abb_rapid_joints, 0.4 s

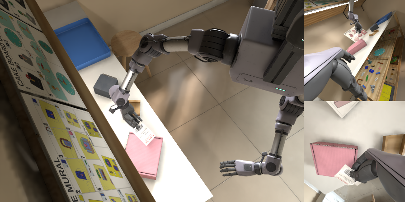R joints -32 50 72 106 -54 67, 176 -487 156, 38 87 -32, -15 -29 -95, 0, tips 15 44 123, 21 53 125, 5 53 125, -11 47 122, -28 49 109. L joints -20 -4 86 59 -70 -104, 211 52 92, 4 -37 -93, -18 91 -37, 96, tips 15 12 123, 26 -104 125, 5 -106 125, -16 -106 122, -40 -102 103. Torso joints 749. Base. Camera 777 -236 1566, -48 -14 -87, -32 95 2
T_ROB_R: MoveAbsJ [-32.1,50.5,71.6,105.9,-54.4,66.8], vmax, fine, tool0;
T_ROB_R: g_MoveTo 0.0;
T_ROB_R: Set_thumb [14.6,44.1,123.4];
T_ROB_R: Set_index [21.0,53.2,124.8];
T_ROB_R: Set_middle [5.0,52.8,125.3];
T_ROB_R: Set_ring [-10.8,47.5,122.0];
T_ROB_R: Set_little [-28.5,49.0,109.4];
T_ROB_L: MoveAbsJ [-19.8,-4.2,86.1,59.1,-70.1,-104.4], vmax, fine, tool0;
T_ROB_L: g_MoveTo 96.0;
T_ROB_L: Set_thumb [14.8,11.8,123.1];
T_ROB_L: Set_index [25.8,-104.0,124.9];
T_ROB_L: Set_middle [5.0,-106.4,125.4];
T_ROB_L: Set_ring [-16.1,-106.0,122.0];
T_ROB_L: Set_little [-39.8,-102.2,103.0];
Set_torso [748.5];
Set_base [0.0,0.0,0.0];

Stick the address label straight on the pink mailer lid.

T_ROB_R: MoveAbsJ [-16.3,43.4,74.9,76.9,-69.8,69.9], vmax, fine, tool0;
T_ROB_R: Set_thumb [22.2,79.3,102.3];
T_ROB_R: Set_index [18.9,32.7,114.0];
T_ROB_R: Set_middle [5.0,36.1,114.8];
T_ROB_R: Set_ring [-11.1,47.3,122.0];
T_ROB_R: Set_little [-28.1,49.1,109.4];
T_ROB_L: Set_thumb [15.1,11.4,123.5];
T_ROB_L: Set_index [25.7,-105.6,125.1];
T_ROB_L: Set_middle [5.0,-105.9,125.4];
T_ROB_L: Set_ring [-15.9,-105.9,122.1];
T_ROB_L: Set_little [-39.5,-101.9,103.5];
